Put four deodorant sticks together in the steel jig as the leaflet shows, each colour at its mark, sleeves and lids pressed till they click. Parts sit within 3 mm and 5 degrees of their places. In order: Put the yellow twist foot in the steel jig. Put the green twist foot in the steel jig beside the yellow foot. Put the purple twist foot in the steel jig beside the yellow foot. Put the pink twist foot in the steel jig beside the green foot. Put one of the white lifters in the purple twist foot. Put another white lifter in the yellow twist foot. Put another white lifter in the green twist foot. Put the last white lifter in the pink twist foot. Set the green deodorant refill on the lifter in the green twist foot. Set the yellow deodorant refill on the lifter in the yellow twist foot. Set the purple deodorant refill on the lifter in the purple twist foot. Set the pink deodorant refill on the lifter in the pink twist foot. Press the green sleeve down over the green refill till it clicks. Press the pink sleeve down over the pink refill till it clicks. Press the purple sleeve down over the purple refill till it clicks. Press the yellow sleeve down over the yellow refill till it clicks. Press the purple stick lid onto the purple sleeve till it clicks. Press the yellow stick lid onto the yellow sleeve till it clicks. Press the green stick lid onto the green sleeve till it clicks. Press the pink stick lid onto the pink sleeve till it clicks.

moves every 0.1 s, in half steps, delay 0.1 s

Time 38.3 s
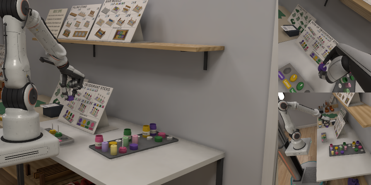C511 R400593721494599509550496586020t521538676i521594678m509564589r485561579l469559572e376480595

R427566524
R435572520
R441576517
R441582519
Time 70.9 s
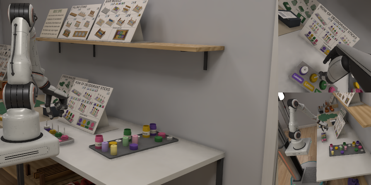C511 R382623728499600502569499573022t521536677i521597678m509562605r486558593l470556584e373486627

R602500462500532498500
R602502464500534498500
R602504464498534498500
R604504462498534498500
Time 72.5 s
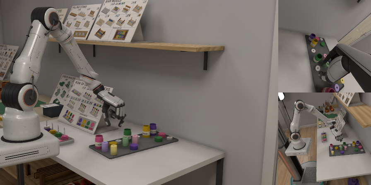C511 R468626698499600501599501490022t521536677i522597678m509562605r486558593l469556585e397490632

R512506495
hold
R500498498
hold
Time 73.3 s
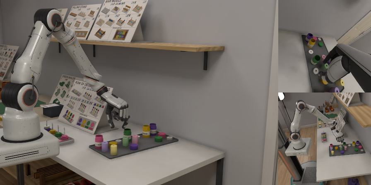C511 R472628697500600501599500487022t521536677i522597678m509562605r486558593l469556585e399491633

R502556498
R500564498500500500500
R500558498
R500546498
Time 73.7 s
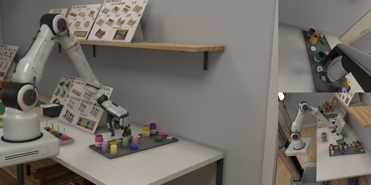C511 R472641697500600500599500487022t521536677i522597678m509562605r486558593l469556585e403496640

R500530498
R500518498
hold
hold
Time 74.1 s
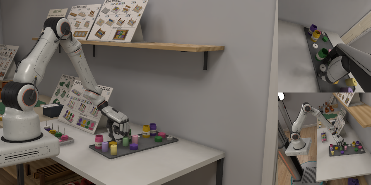C511 R472648697500600501599500487022t521536677i522597678m509562605r486558593l469556585e406500644

hold
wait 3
R498498496
hold
hold
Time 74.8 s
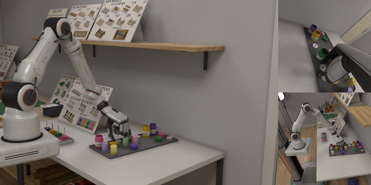C511 R472648696501600501599500487022t521536677i522597678m509562605r486558593l469556585e406500644

hold
R500500498t501505500i500495500
hold
Rt500505500
Rt500504500i500495500
Rt500504500i500495500
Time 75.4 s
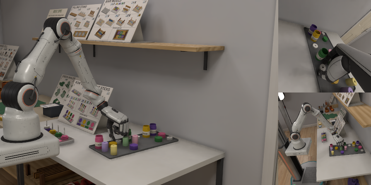C511 R472648697501600501599500487016t522541677i522593678m509562605r486558593l469556585e406500644

Rt500501499i500498499
R498496498i500499499m500500499r500500499l501500499
R494474500m500500498r500500498l501500498
R486450503m500500497
R460436508
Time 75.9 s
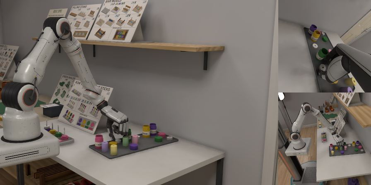C511 R472646697501600501599500487016t521540676i522592678m509562604r486558592l470556584e405499643

R433440516500500500500
R413456521
R401474524
R397482526r500500499l500500499
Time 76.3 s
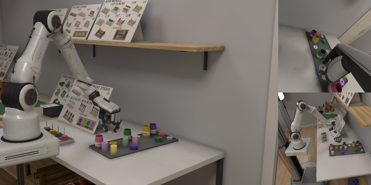C511 R459634700502600501599499486016t521540676i522592678m509562602r486558591l470556583e395493637

R395486526
R397488526498500502500
R395486526
R399486526500500502500
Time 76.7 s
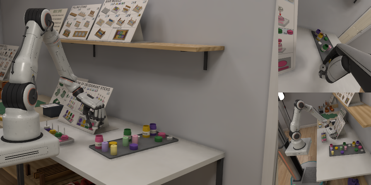C511 R436631706502600501599498486016t521540676i522592678m509562602r486557591l470556582e386491637

R397486526
R397488526
R397488526
R397486526500498502500
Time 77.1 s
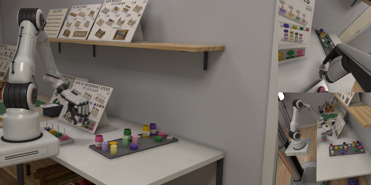C511 R414628712503600501599497486016t521540676i522592678m509562602r486557591l470556582e377491639

R395486526
R397488526
R401490526
R415494521
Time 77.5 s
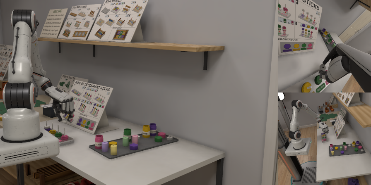C511 R391625718503600501599497486016t521540676i522592678m509562602r486557591l470556582e369493641

R433500516
R455506513
R474510507
R490508503
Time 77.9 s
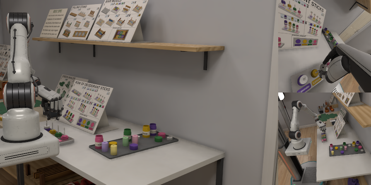C511 R376625722503600501599497487016t521540676i522592678m509562602r486557590l470556582e363496644

R498502500500500502500
hold
hold
hold
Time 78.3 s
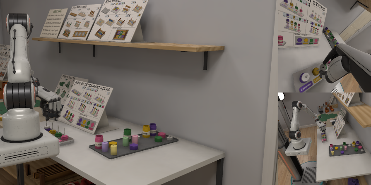C511 R375626723502600501599498487016t521540676i522592678m509562602r486557591l470556582e362496645

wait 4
R504504498500500502500
R504510498500500504500
R504516498
R502522500
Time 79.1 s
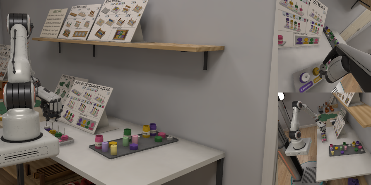C511 R375627722500600501599500486016t521540676i522592678m509562602r486557591l470556582e362496646

R500536498
R500546498
R500542498
R502530498
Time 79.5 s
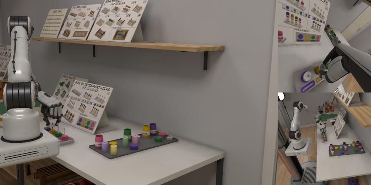C511 R375635723500600500599500486016t521540676i522592678m509562602r486557590l470556582e361500650

R502514498
hold
hold
hold
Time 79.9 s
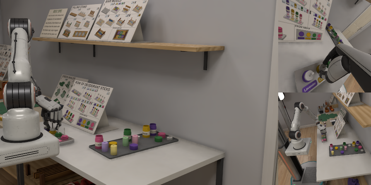C511 R375639723500600501599500486016t521540676i522592678m509562602r486557590l470556582e361501652

hold
R500500498t500501500
Rt499500500i500499500
R500498498t500499500i500501500
R500492500t500498500i500502500
R502470500t500497500i500503500
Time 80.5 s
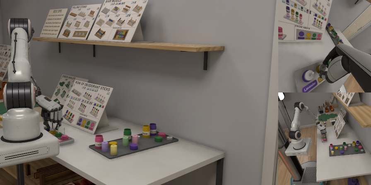C511 R375639723500600501599500486016t521539676i522592678m509562602r486557590l470556582e361501652

R508446498i500503500
R524422495i499503500m500500501r500500502l500500501
R542412496m500500502l500500502
R568432496m500500503r500500503
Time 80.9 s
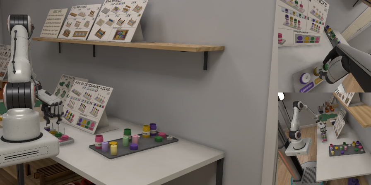C511 R378626722500600501599500487021t521537676i522596678m509562603r486557591l470556582e365494643

R590458495498502500500t500499500i500501500
R606484494m499500501l500500501
R608500494
R608508492500502498500
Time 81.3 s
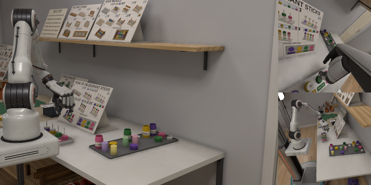C511 R395618722499600500599501486022t521536676i522597678m509562605r486557594l470555584e372491639

R610508492l501500500
R610508492502502498500
R612508494
R612508494500502496500
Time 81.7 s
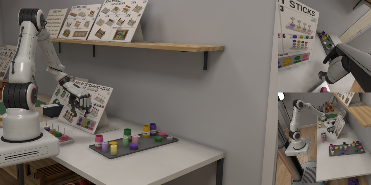C511 R419620720498600500599502485022t521536676i522597678m509562605r486557594l470555584e380491639

R610508492500504496500
R608508494
R610508492502502498500
R610508492502502498500
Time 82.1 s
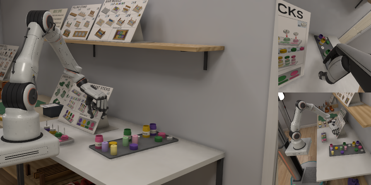C511 R443622719499600500599501484022t521536676i522597678m509562605r486557594l470555584e389493641

R610508492
R608508494502502496500
R608508494
R608508492502502498500
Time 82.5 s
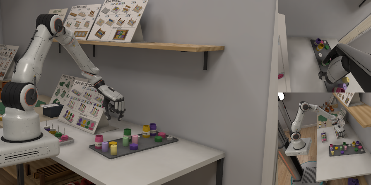C511 R467623718499600500598501483022t521536676i522597678m509562605r486557594l470555584e399497644

R606508492502502498500
R590512493
R574514496502502496500
R546516497
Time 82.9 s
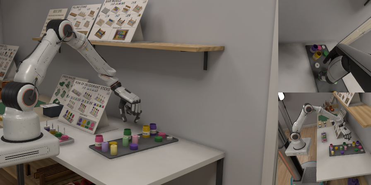C511 R490626717498600501598502482022t521536676i522597678m509562605r486557594l470555584e410503646

R526514497
R510508497
hold
hold
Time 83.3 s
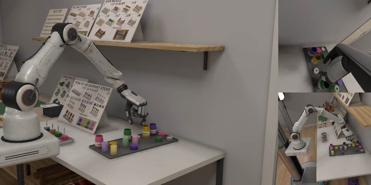C511 R497629716500600501598501481022t521536676i522597678m509562605r486557594l470555584e413507647

hold
R500498498500500500500
R500502498
R502516496
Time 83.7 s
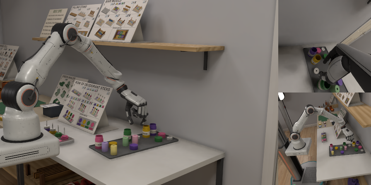C511 R497629717500600501598500481022t521536676i522597678m509562605r486557594l470555584e413507648

R502534496
R502552498
R500562498
R500558498
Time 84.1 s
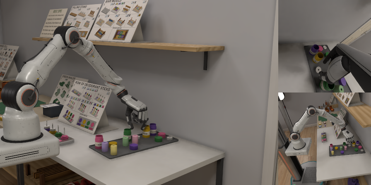C511 R497638716500600501598500481022t521536676i522597678m509562605r486557594l470555584e415510650

R498544498
R498528498
R500516496
hold
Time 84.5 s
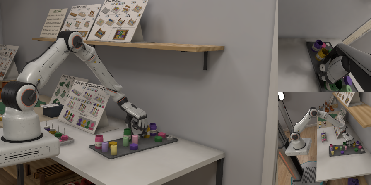C511 R497647716500600501598500481022t521536676i522597678m509562605r486557594l470555584e418516654

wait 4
R498498498
hold
hold
hold
Rt501504500i500496500
hold
